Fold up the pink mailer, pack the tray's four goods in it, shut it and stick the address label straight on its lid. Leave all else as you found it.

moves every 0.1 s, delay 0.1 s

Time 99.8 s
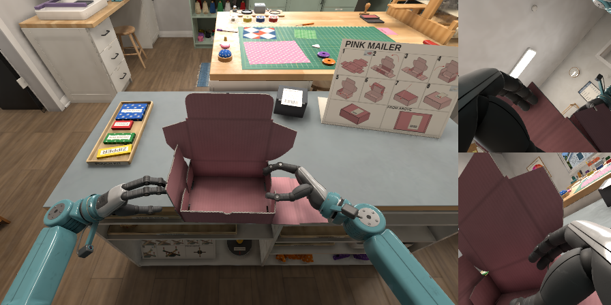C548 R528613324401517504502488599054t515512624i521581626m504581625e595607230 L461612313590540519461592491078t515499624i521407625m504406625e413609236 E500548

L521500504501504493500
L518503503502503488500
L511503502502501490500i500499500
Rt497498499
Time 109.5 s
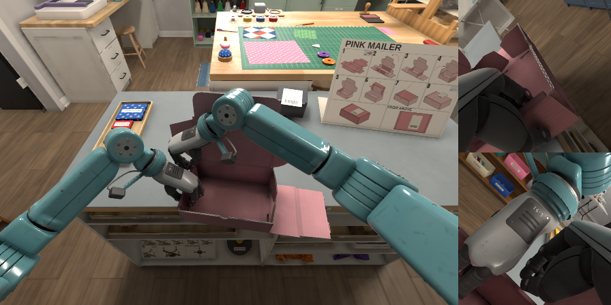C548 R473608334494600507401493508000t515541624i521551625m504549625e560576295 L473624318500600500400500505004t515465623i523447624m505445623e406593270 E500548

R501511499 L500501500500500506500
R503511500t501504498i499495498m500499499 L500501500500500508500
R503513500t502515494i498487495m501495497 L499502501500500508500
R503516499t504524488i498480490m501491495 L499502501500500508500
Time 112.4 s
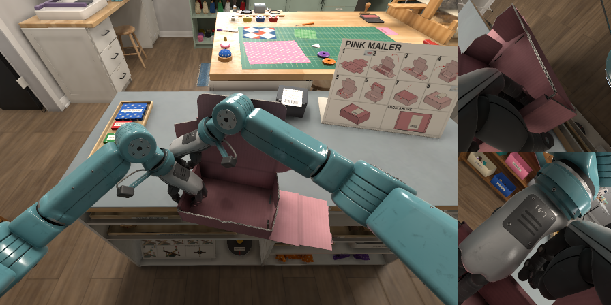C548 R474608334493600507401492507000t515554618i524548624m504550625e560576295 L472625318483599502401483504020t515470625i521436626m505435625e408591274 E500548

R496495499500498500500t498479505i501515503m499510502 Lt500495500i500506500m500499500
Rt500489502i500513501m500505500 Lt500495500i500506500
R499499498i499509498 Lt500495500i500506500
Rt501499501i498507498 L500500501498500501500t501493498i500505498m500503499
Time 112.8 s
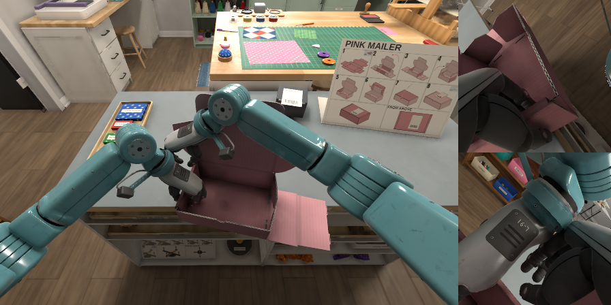C548 R472605334493600507400493504015t513532622i524563628m503561626e558574296 L472625318483599502401483504011t515465625i521443626m505436625e408591273 E500548

Rt501500501i497502496 L501500501498499501500t502482493i499512495m500508498
Ri497499497 L501501501498499501500t504471486i499519490m500511496
Ri498498498 L501500500498499501500t504470485i499521489m500509496
Ri499497499 L501500500498498501500t504470485i496522489m500509496
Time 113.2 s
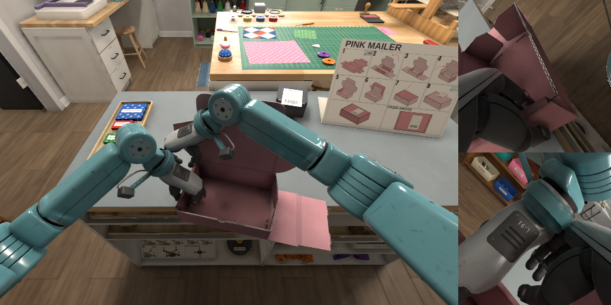C548 R472605334493600507400493504018t514531623i520566624m503562626e559574296 L472625318483599501401483502005t515462624i523444626m505440624e408591273 E500548

Rt501501501i498496499m501499499 Li495521490m500509497
Ri499496500
Ri500496501 L500500501499500501500
Ri501497501
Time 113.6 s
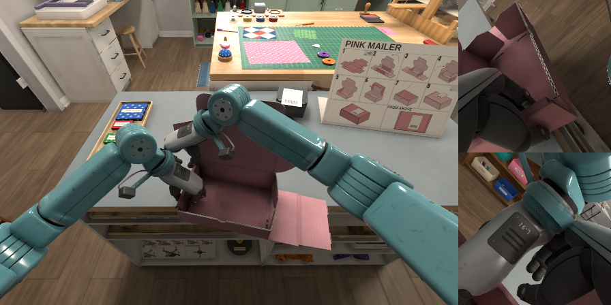C548 R472605334493600507400493504015t514532624i518562623m504561625e558574296 L473625318483599500401483500004t514462624i522445625m504440624e408592273 E500548

Ri501499502
R500500500501501500500t500498500i500503501m500503500
R503501501501505500500i500504501
R506502502501510499500i501503501
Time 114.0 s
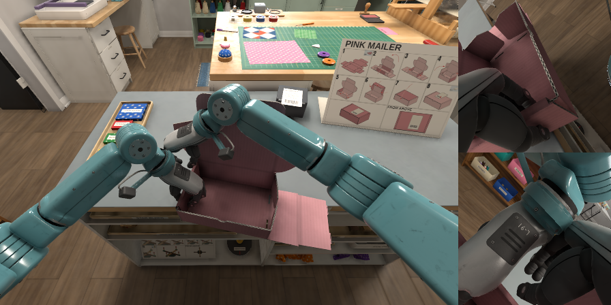C548 R472605334493600507400492505015t515532624i519561625m504562625e558574296 L473625318483599500401483500004t514462624i522445625m504440624e408592273 E500548

R508503503501513499500i501502501
R508504503501513500500i502501500
R506511502500509500500i501500500
R503517501500504500500
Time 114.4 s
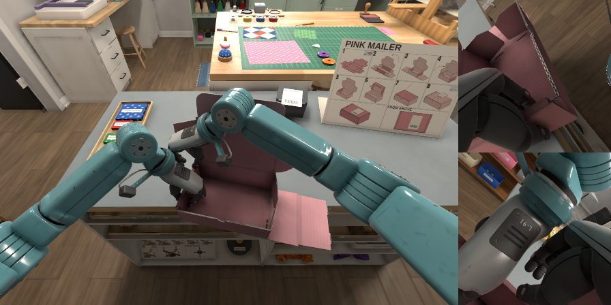C548 R475606335495599509402493521019t515530624i520564626m504564625e562576294 L473625318483598500402483500004t514462624i522445625m504440624e408591274 E500548

R501519501
R500517501
R497510501500496500500 Lt506470485
R494503500500492500500
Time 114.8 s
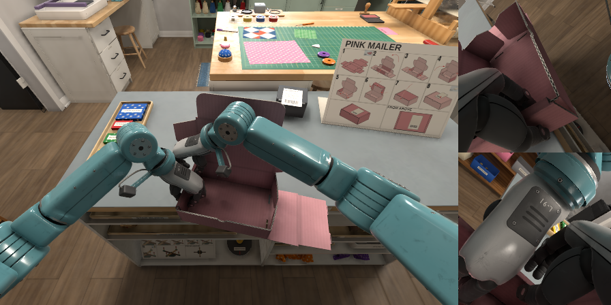C548 R476614336495599509403493525019t515530624i521564626m504564625e563580292 L473625318483598500402483500004t515462624i522445625m504440624e408591274 E500548

R492500500500490500500
R492499501500490500500t501500500
R493499501500490500500
R493499500500491500500
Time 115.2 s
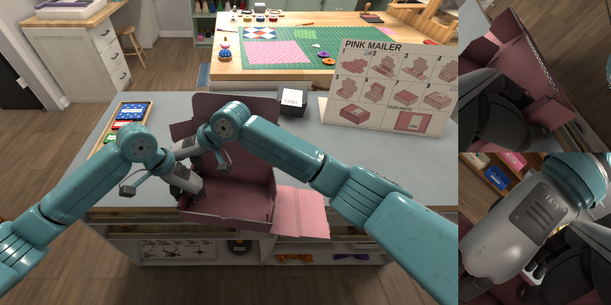C548 R473614336494599508401493512020t515529625i521564626m504564625e559578293 L472625318483598499402483500004t516462624i522445625m504442624e408591274 E500548

R497496500500494500500
R501491500
R502486500
R501484500t500502500
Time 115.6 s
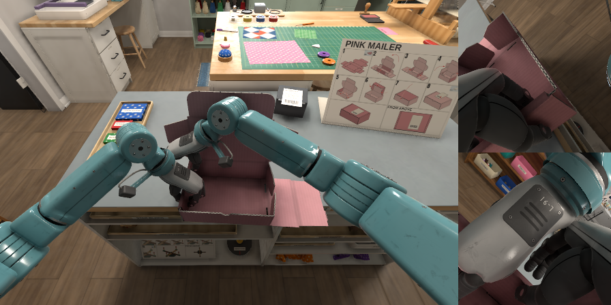C548 R472613336493599508400493503021t516529625i521564626m504564625e557576294 L472625318483598500402483500004t517462624i522444626m504442624e408591274 E500548

R500489500
Rt499500500
Li497523489
hold
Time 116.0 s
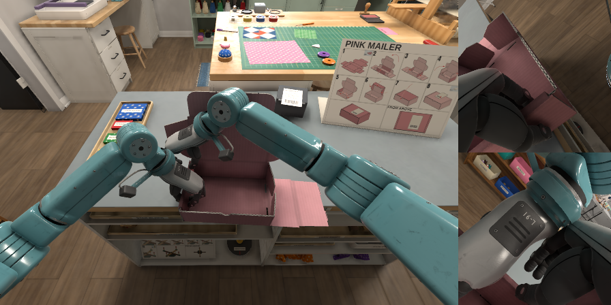C548 R472608336493599508400493503019t515530625i521564626m504564625e557574295 L473625318483598499402483500004t517462624i522444626m504442624e408591274 E500548

Rt500503500i500497500m500497500
R501501500500501500500t500506500i500494500m500495500
R502503500500503500500m500495500
R503504499500503500500t500505500i500494500m500495500
R503504499500503500500t500505500i500494500m500495500e506501500
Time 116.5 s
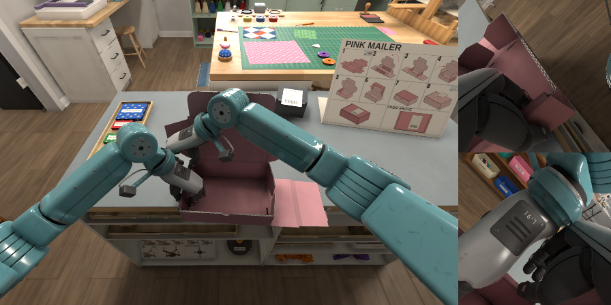C548 R472609336494599508400493505010t515534625i521559626m504560625e558575295 L473625318483598499402483500004t516462624i521444626m504442624e409591274 E500548

R502503500500503500500t500505500i500494500m500495500
R502502500500503500500t500505500i500494500m500495500 Lt503470486
R501502500t500502499i500497499m500499499
Rt501508497i500493497m500497498
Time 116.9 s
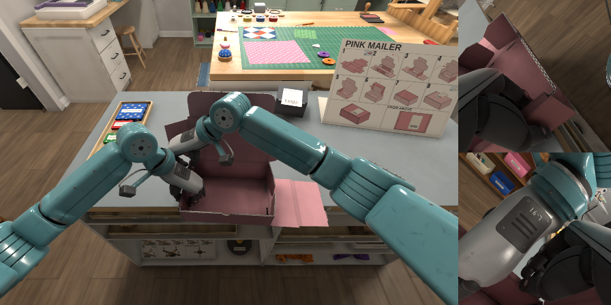C548 R473610336494599508401493509000t515540625i521553626m504554625e560575295 L473625318483598499402483500004t516462624i521444626m504442624e409591274 E500548

Rt502517493i499488495m500494497
Rt502519493i499487495
Rt501509497i499493497m500498500
Rt501502500i499497499m500501501
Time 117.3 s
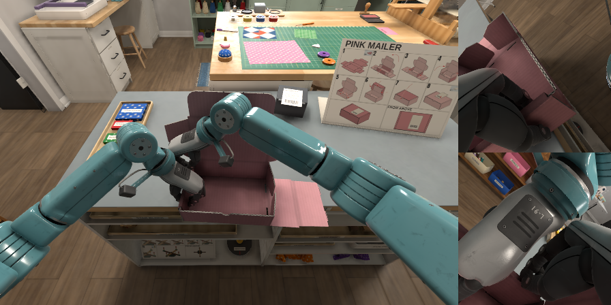C548 R473610336494599508401493509000t515544623i522551625m504550624e560576295 L473625318483598499402483500004t516462624i521444626m504442624e409591274 E500548

Rt501501500
R501501500i500497499
R502502500
R502505499
R502507499t501506497i499494498m500499499
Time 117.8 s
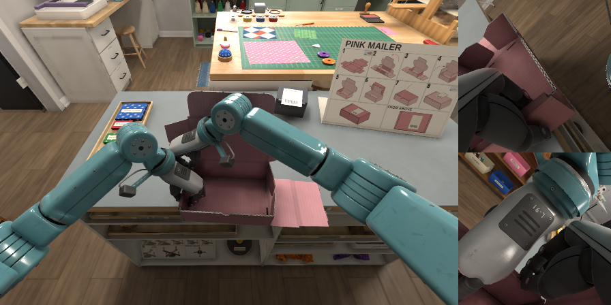C548 R474611336494599508401493509000t515542624i522552626m504551624e560576295 L473625318483598499402483500004t516462624i521444626m504442624e409591274 E500548

Rt502516493i498488495m500496498
Rt503524488i498483492m501493497
R502506500t504524489i498482492
hold
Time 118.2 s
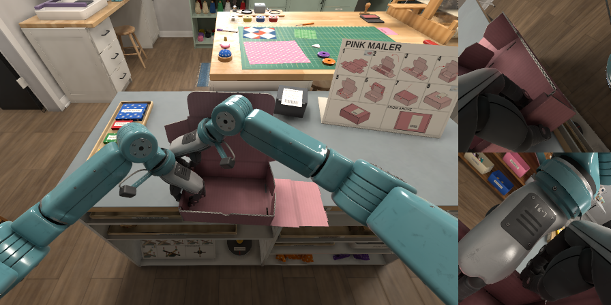C548 R474611336493599509401492509000t513545623i520551625m504550623e561576295 L473626318483598499402483500004t516462624i521444626m504442624e409591274 E500548

R502507500
R502509500 Lt502470486
R503512499t504520491i498484493m500494498
R503515499t504516493i499487494m500496498
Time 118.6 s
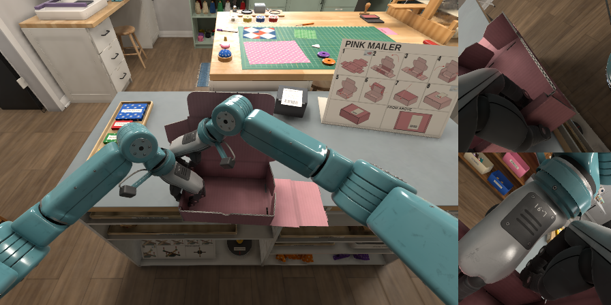C548 R474611336493599509401492509000t514545623i521550625m505550624e561576295 L473626318482598499402482500004t515462624i521444626m504442624e409591274 E500548

R504517499t503512495i498490495m500497499
R504518499t503514495
Rt503514494i497488495
Rt503515494m500496499
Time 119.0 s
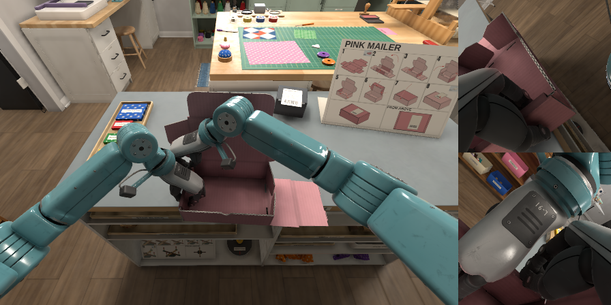C548 R474611336492599509401491509000t514545623i522551625m505550623e561577295 L472626319482598500402482500004t515462624i521444626m504442624e408592274 E500548

Rt503516493i498486494
Lt502477490i499518492m500505497
Rt503518492i496486493m500495498 Lt500492497i500506498m500502499
Rt503519491i494485493 Lt500501500i500499500m500499500
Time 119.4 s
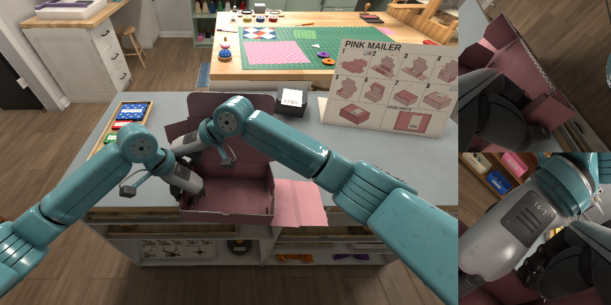C548 R474611336492599510401491510000t515545623i526551626m504550623e561577295 L472626318482598499402482500004t515462624i520444626m504442624e408591274 E500548

Lt500501500m500499500
Rt503521490i492484492m501495498 Lt500501500i500499500m500498500
Lt500502500i500498500m500498500
Lt500506499i500493499m500494500
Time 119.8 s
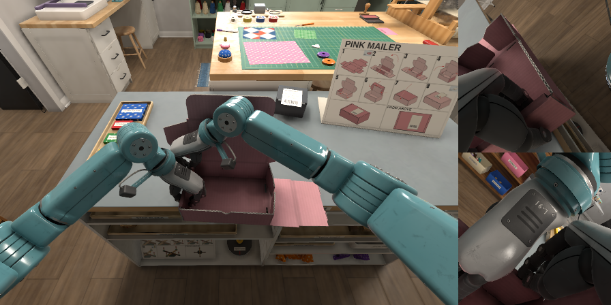C548 R474611336492599509401491510000t515545623i525551626m505549623e561577295 L472625318482598500402482500009t515465624i520441626m504440624e408591274 E500548

Lt500510500i500489499m500490501
Li500492500m500492501
Lm500497500
hold
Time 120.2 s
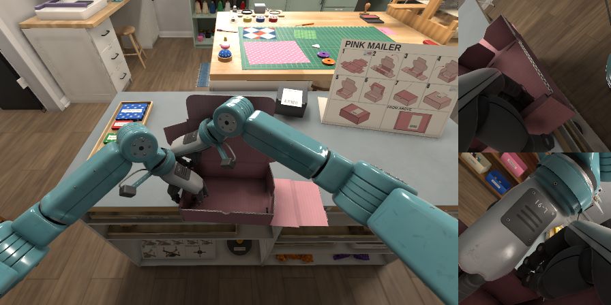C548 R474611336492599509401491510000t515545623i526551626m505549623e561577295 L473625318482598500402482500028t515474624i521432626m504431625e409591274 E500548

Li501500500m500501500
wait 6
L500501501
hold
hold
hold
R502501498t502516493i493488495m500500499 Lt500505500i500495500m500494500
R504486497499499499500t500493501i495506501m499514503 Lt500511500i500489500m500489500
